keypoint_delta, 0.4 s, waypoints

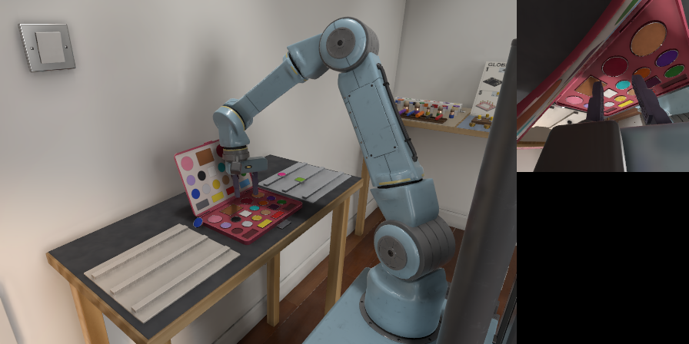R -55 400 828, 6 98 -17, 96 -1 27, 38. Camera 441, 0 38 92, 100 1 0

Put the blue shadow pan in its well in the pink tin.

R456493421528508566517494528
